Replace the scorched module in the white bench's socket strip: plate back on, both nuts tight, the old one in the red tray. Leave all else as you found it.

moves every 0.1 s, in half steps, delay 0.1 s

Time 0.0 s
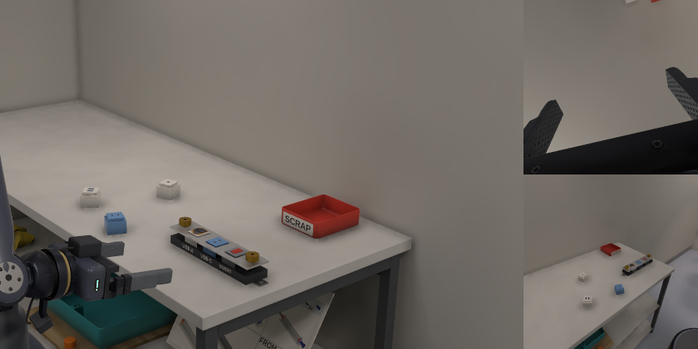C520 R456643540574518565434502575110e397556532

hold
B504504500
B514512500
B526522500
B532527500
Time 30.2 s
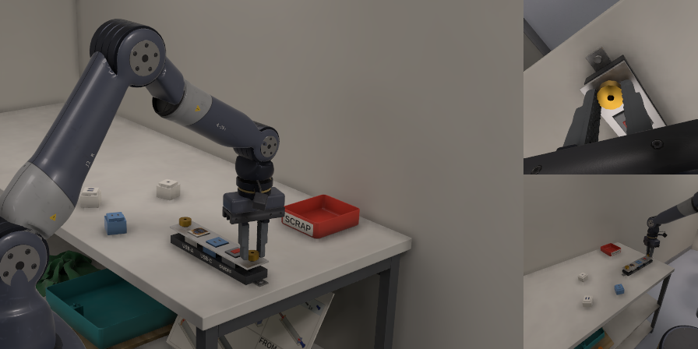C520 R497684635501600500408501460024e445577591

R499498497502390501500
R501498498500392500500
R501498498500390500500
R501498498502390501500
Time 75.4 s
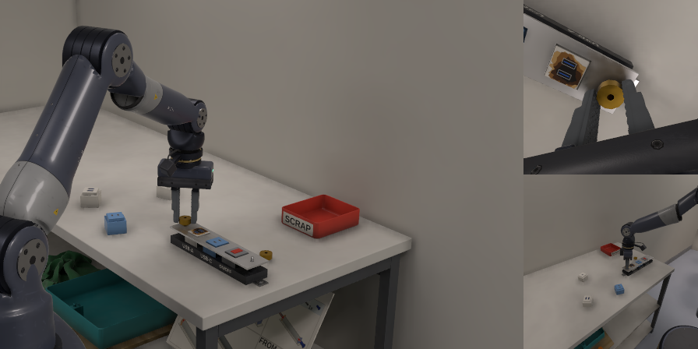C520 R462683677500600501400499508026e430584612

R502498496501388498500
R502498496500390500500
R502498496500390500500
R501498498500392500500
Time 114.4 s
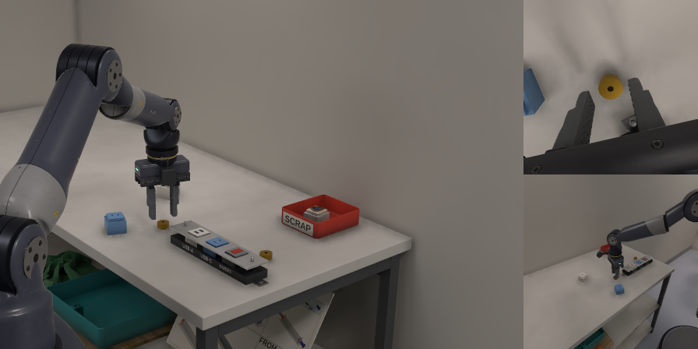C520 R448689695501600501592499540038e424594624

R499520497
R499510497
hold
hold
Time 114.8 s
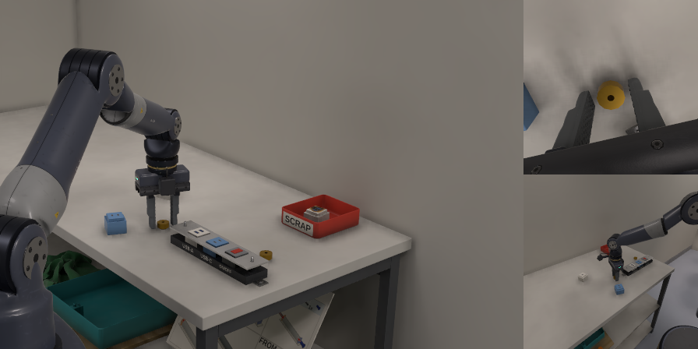C520 R448694695501600501593499536038e424596625

R501498498500500500462
hold
R499498497
hold
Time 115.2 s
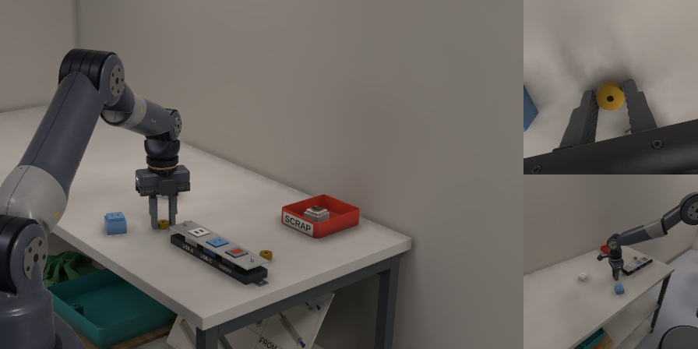C520 R448694695501600501593499536026e424596625

R499494497
R499478497
R502460496
R507440488502498501500
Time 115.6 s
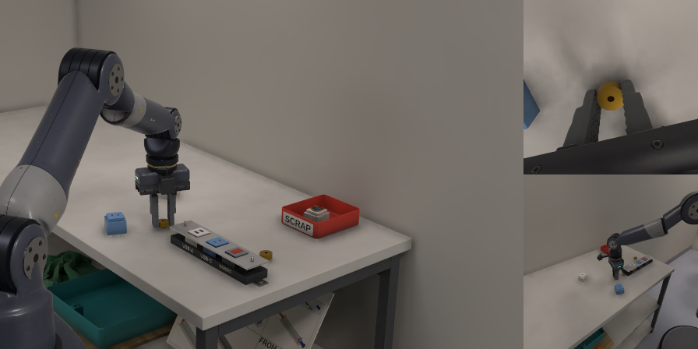C520 R448692695501600501593499536024e424595624

R519430474502494501500
R536444447500486500500
R551472428498480499500
R550490430500482500500
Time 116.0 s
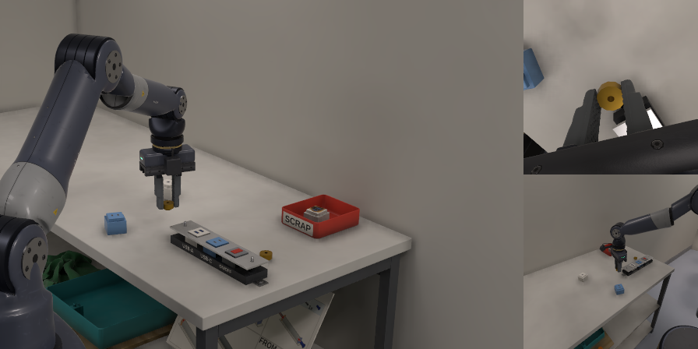C520 R452680689501600502591499541024e425587617

R539498446500486500500
R522506469500490500500
R511510481
R505506491
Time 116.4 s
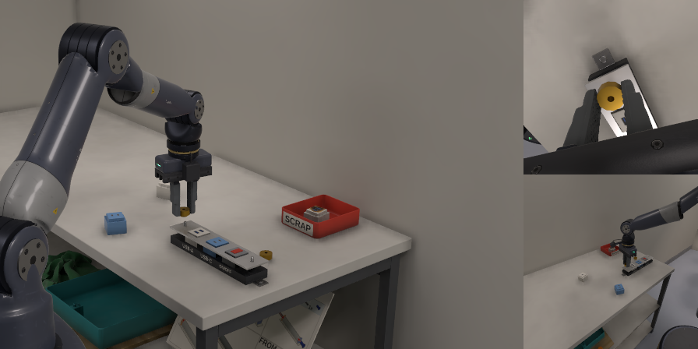C520 R461679678501600502586499551024e428582611

hold
hold
hold
R499500497
R499504497
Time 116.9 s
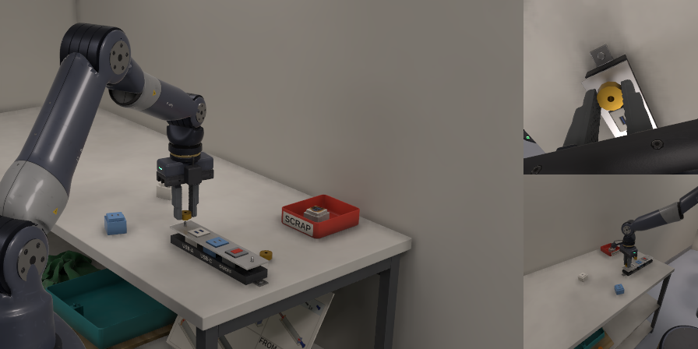C520 R462681677500600502586499552024e429582611

R499508497
R499508497
R499506497
R499506497
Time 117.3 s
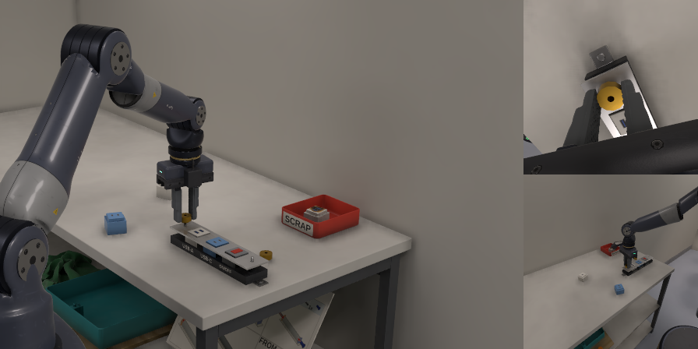C520 R462682677500600502586499552024e429583611

R499504497
hold
hold
R500500496498542499500
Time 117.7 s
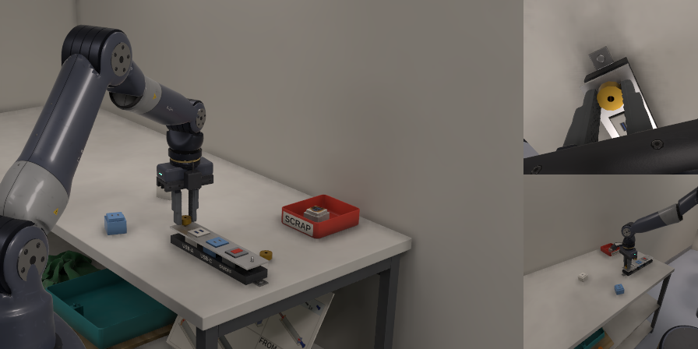C520 R462684677501600502586499552024e429583612

R500500496498586499500
R500500496500604500500
R500500496500606500500
R500500496500604500500
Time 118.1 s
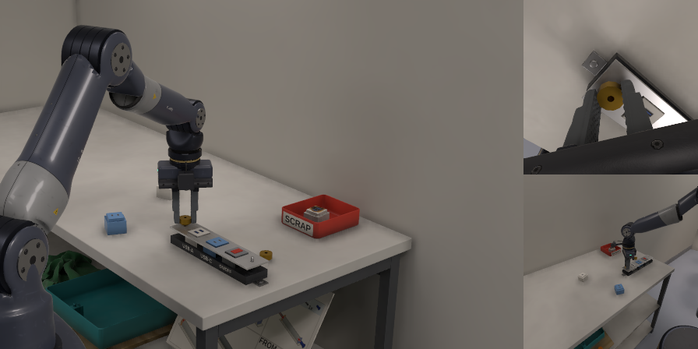C520 R462684677501600501600499503024e429583612

R499500497500606500500
R499500497500606500500
R499500497500604500500
R499500497500604500500
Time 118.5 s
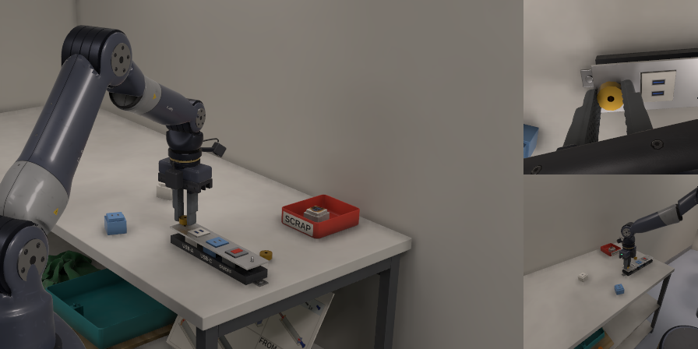C520 R462684677501600501573500432024e429583612

R499500497500604500500
R499500497500602500500
R499500497500604500500
R499500497500602500500
